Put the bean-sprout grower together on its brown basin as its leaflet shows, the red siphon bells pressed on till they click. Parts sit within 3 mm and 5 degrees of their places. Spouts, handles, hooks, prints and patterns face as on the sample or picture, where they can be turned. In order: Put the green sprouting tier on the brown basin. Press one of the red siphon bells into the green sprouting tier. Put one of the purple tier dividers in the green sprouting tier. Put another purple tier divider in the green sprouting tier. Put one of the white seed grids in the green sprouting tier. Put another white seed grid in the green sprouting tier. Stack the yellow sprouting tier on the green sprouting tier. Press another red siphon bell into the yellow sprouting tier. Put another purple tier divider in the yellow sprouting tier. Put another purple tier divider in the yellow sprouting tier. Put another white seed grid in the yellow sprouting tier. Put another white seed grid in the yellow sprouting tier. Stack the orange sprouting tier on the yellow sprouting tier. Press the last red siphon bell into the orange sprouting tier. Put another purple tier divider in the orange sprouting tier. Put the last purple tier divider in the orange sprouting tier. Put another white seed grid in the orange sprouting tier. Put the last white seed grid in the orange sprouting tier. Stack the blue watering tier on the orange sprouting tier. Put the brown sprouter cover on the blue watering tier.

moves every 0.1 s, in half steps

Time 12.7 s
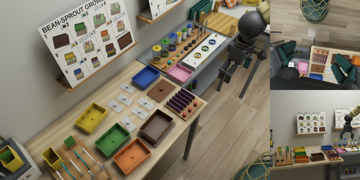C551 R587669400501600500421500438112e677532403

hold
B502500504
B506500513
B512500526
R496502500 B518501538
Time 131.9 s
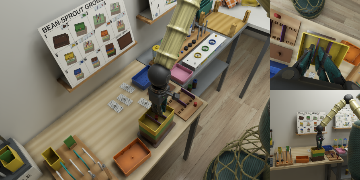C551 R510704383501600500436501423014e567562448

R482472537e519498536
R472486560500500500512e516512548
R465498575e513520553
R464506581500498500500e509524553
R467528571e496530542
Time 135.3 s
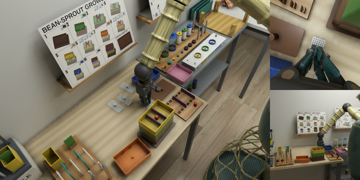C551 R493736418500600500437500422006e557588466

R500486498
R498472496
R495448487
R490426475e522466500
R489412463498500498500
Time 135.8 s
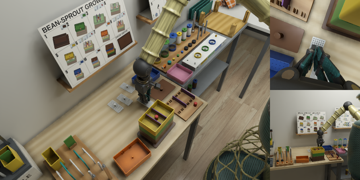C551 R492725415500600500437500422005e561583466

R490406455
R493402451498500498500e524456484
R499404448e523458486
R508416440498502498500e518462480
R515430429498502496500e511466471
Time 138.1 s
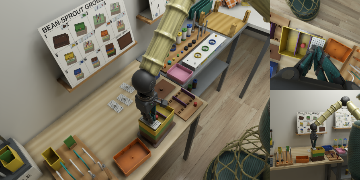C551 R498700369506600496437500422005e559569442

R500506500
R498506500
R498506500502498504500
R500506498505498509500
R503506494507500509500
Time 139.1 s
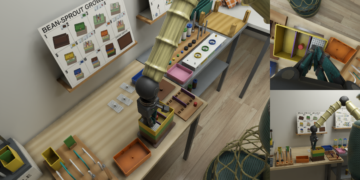C551 R498706369501600500437500422005e557568436

R500524498e491510493
R500518500500500500510e492508495
R500508502500502500503e496504498
R500502500500502500506
R500502500500502500500
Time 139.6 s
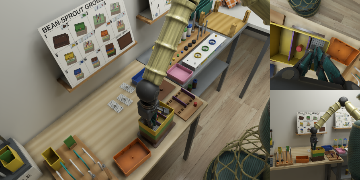C551 R498710369501600500437500423008e555570435

hold
hold
hold
hold
hold
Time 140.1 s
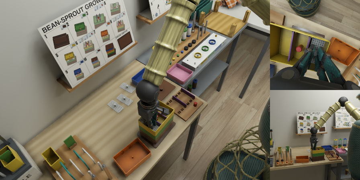C551 R498710369501600500436500423013e555570435

R500486500
R500472500
R500458504e519482514
R495454512e520484524
R479464534e515496536
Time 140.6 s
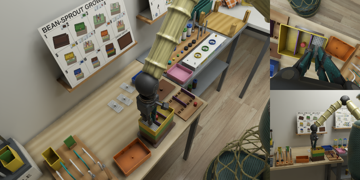C551 R497701371501600500436500423013e559566438

R464482557500500500513e508508545
R453500576e503522553
R446512587e499532554
R445524589e493538552
R448536587e488544547
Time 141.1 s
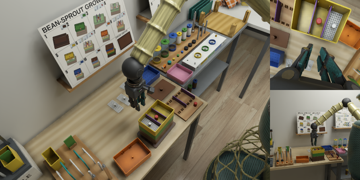C551 R484703392501600499436500423026e559573451

R448546583502498502500e484548539
R450554580
R452558578
R452558578500498500500
R453556576e483560533
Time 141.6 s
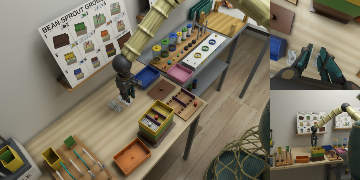C551 R470718414501600499438500422026e555588461

R455554570e485558529
R464548557e486548519
R476540542e489538513
R486530523
R493520507
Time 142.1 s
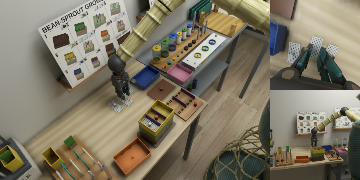C551 R463729426501600499438500422026e551601467

R500510500
hold
hold
hold
hold
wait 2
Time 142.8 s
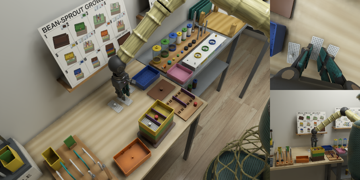C551 R463730426501600499438500422026e551601466

R500510500
R500520500
R500522500
R500518500
R500514500
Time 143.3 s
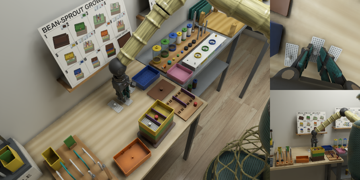C551 R463735427501600499438500422026e549603466

R500508498
hold
hold
R500498500500500500474
hold
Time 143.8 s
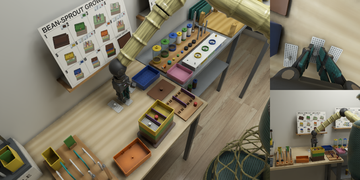C551 R463735427501600499438500422012e549604465

R500500500
hold
R500498500
R500490500
R502476496e509488507
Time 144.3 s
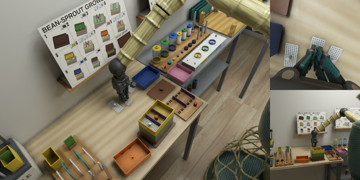C551 R463734427501600499438500422005e549604466

R515456487e517470508
R528440479e524452504
R541430468
R552430461498500498500
R556430457
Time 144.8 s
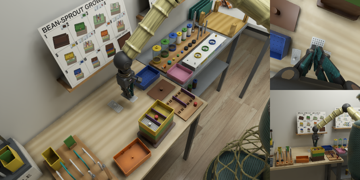C551 R473717419501600499438500422005e556590466

R558428455498500496500e536440499
R561430454498502496500e536446501
R561434452498502496500e536448497
R565440448496502496500
R568448444
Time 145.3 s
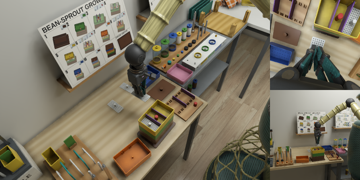C551 R488701407502600498437500422005e567574465

R574458443498500496500e529456489
R576472441498500496500e525464488
R574486441496502496500e520470484
R570496444e512474481
R556504455498500496500
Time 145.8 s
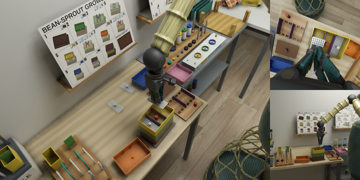C551 R509695391505600496436500423005e573563460

R541512468
R522518482
R511516493
R502508498
hold
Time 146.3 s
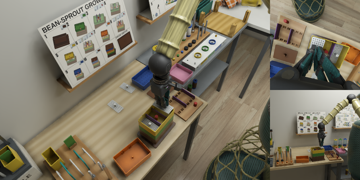C551 R514698387506600496436501423005e572562457

R500500500
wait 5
R500506498500502500500
R500510498
R500510500
R500508500
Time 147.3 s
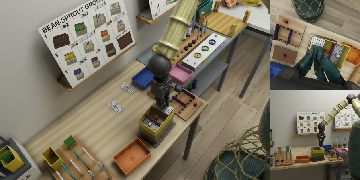C551 R514700387506600496435501424005e571562456

R498508502498500500500
R498506502500500500500
R500506500504500504500
R502506498507500509500e502484476
R504504496507500509500
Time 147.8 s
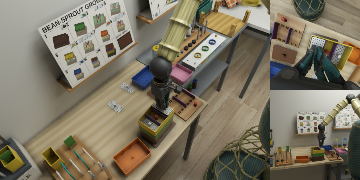C551 R513702388503600498435500424005e570561454

R504506498
R502512500502500502500
R502518500
R500524498
R500528498
